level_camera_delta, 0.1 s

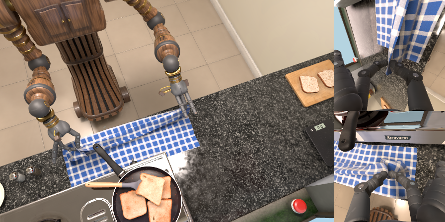R -336 1148 275, 47 73 -50, -80 12 -58, 1, tips 0 -13 145, 23 100 131, 0 5 147, -23 96 135. L 162 1146 484, 33 74 -59, -23 67 71, 1, tips 0 9 145, 23 -102 130, 0 -10 147, -23 -98 133. Camera 1257, 6 93 37, 100 -7 0

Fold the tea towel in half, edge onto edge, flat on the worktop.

R499500500500500500499t500501500i500499501m500499499r500504496 L500500500500500500499t500499500i500501501m500502499r500497497
